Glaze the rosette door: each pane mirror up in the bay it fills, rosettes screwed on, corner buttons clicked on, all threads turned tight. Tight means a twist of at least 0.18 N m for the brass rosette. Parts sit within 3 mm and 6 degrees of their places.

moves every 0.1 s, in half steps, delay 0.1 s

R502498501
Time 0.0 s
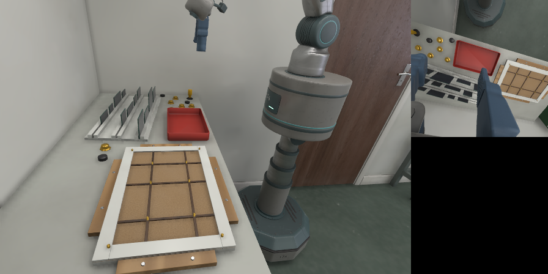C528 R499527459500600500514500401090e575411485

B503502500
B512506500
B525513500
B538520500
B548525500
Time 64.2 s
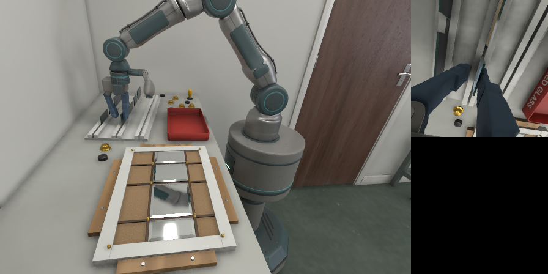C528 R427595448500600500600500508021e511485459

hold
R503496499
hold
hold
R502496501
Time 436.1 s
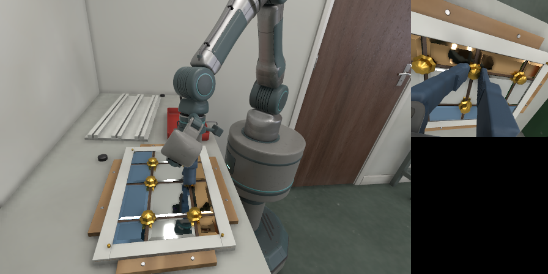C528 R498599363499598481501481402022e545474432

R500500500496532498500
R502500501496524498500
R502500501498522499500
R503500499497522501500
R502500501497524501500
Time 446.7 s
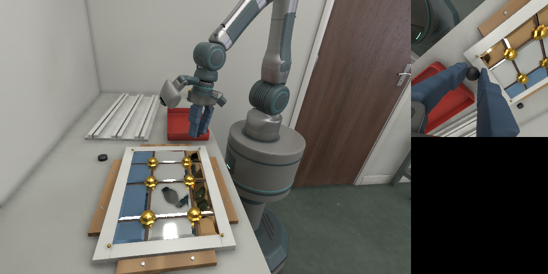C528 R498591409488599488432483428026e563465459

R501506498
hold
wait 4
R501498503
hold
hold
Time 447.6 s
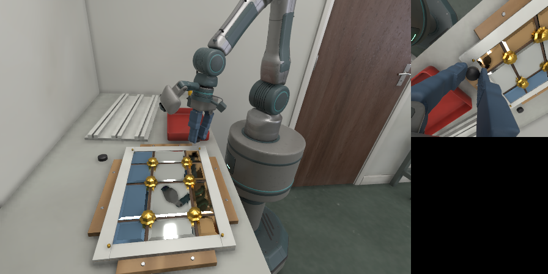C528 R498593408488598487432483428026e562465459

hold
R502498501500500500490
hold
hold
hold
hold
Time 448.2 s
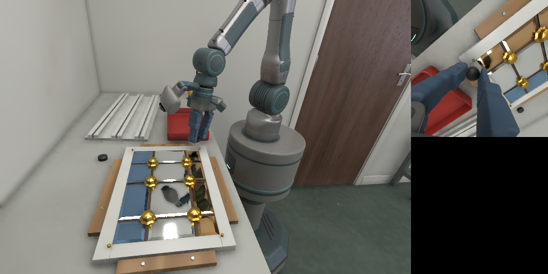C528 R498593408488598487432483428025e562465459

hold
R505502498
R512506495
R517514489
R520518484
R517518489
R510514494
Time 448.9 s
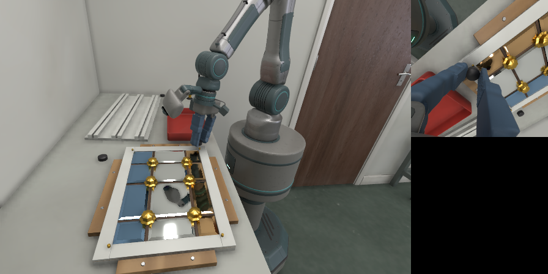C528 R501596406488599488432483428025e561465456

R504508500
R502506501
R502506501
hold
R502502501
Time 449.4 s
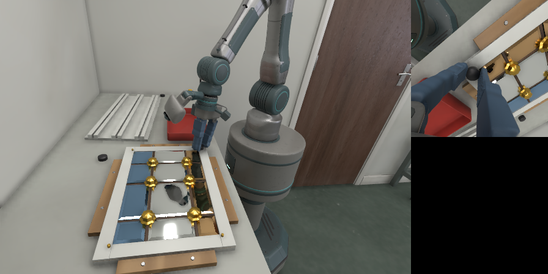C528 R502599405488598487432483428025e559465455

hold
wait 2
R501504503
R500510500
R500516500
R500520500
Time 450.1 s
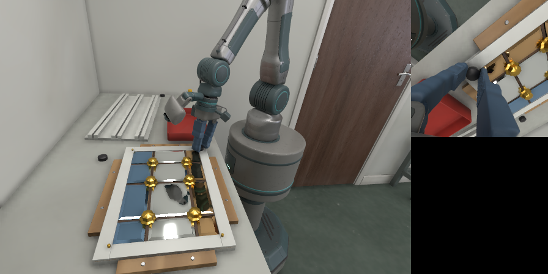C528 R502599405488599488432483428025e559466455

R500524500
R500526500
hold
hold
R500516500
R502508501
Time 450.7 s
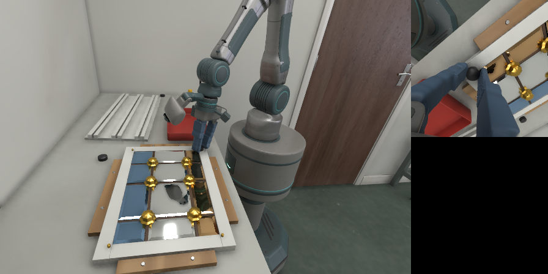C528 R502599405488599488432483428025e558466454

R502500501
R502494501
hold
R502492501
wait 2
R502498501
hold
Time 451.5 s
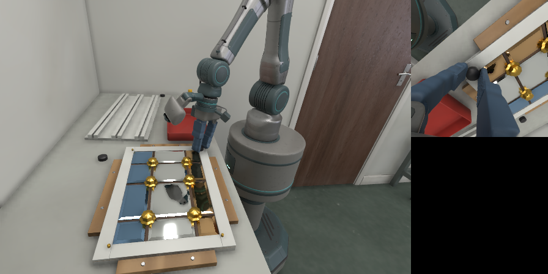C528 R502599405488599488432483428025e559466455

hold
hold
R502496501500500500510
R502494501500500500508
R502492501500502500500
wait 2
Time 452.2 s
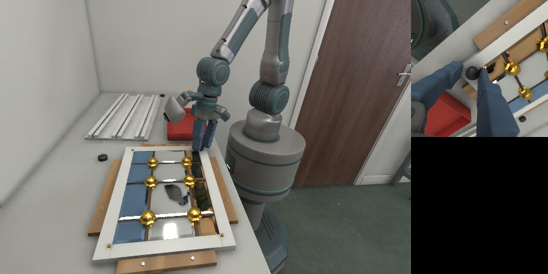C528 R502598405488599488432483429034e559465455

hold
R501494503
R499480502
R500462509499490502503
R500444530499472502500
R502432560500450500508
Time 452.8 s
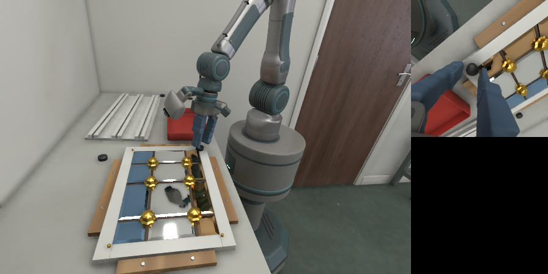C528 R501592407489598487438482424037e564465460

R501426590500432500500
R503434608500420500500
R504454623502414501500
R504474630503414499500
R504490639503414499500
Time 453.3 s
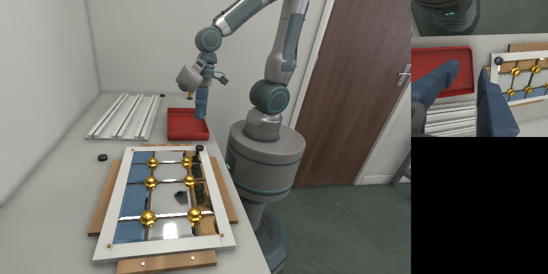C528 R502579433499598482499482402042e579464468

R504496643503414499500
R505500646504414500500
R505500646504414500500
R505504646505414498500
R505512646505414498500
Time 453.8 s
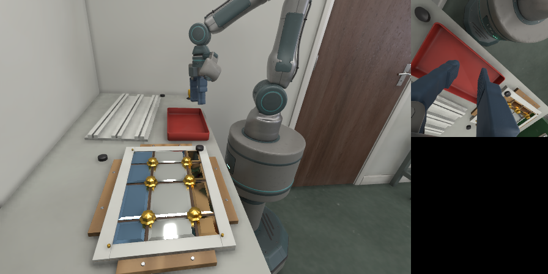C528 R503578469511598485566482427042e575464466

R504534639505412498500
R503554629504410500500
R502570613504416500500
R503570590506430501500
R503558557504456500500
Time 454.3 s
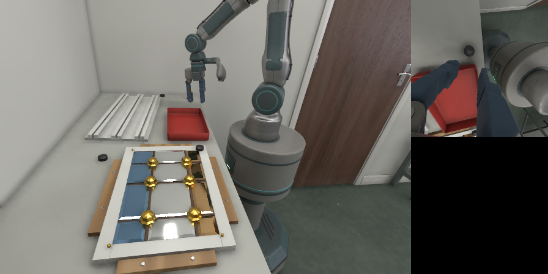C528 R503591498517598496598483487042e559465473

R502542526504480500500
R501522507504494500500
hold
hold
R503498499
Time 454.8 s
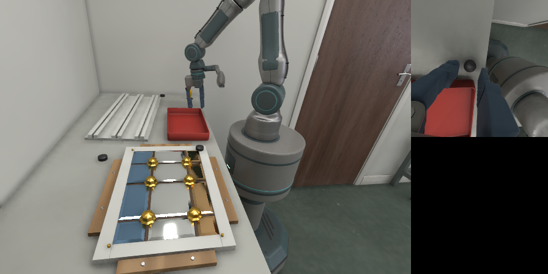C528 R504597502517598499598483496042e554466475

hold
hold
hold
hold
R502498496
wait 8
R500510504500500500489
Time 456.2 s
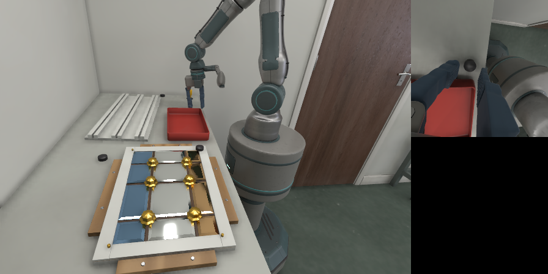C528 R504597501517598500598483496042e554466475

R495520509
R493528508
R495526504
R500522500
R500514500500500500493
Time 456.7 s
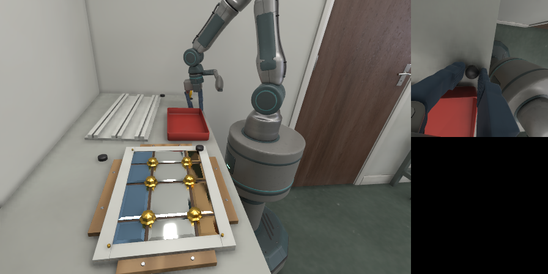C528 R502603503517598499598483496030e548468478

R503506499
R504502500500500500496
R505490498
R505474498
R502450496
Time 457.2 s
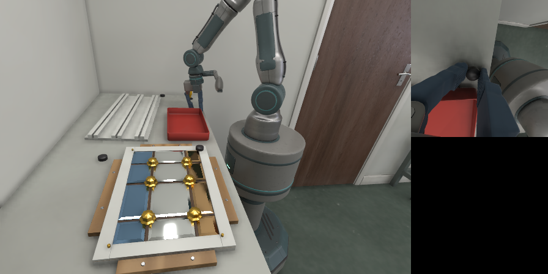C528 R502602503517598499598483496026e549467477

R503436490
R506434460
R512440424
R514448391500498500500
R517456373
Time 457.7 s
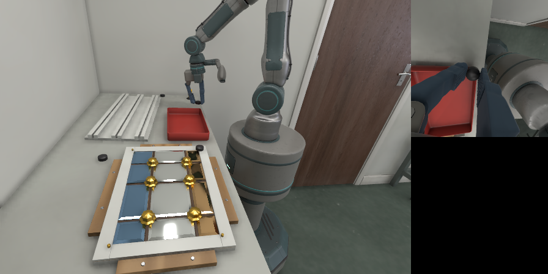C528 R504587490517599501598483496026e564464469

R517474359
R519488356496498500500
R518498353
R518498355496498500500
R519500356
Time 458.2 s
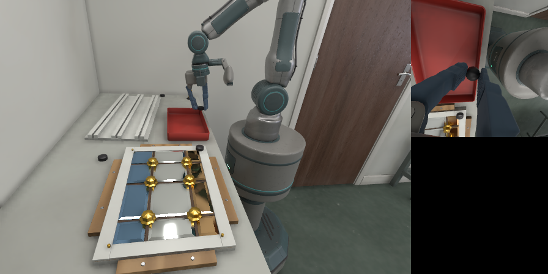C528 R507584455517599502599483498026e572464466

R519500356496498500500
R520500354
R518498353496498498500
R518498355496498498500
R518500355
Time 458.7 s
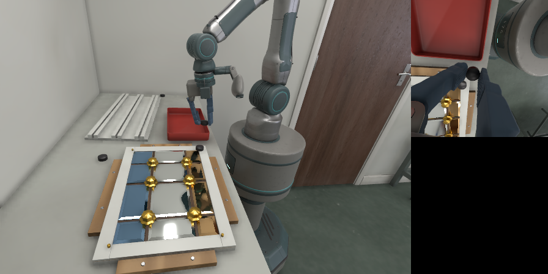C528 R511584419517599502599483500026e564464461

R518500355496498500500
R519498356
R518498355496498500500
R519498356496498498500
R518500355496498498500
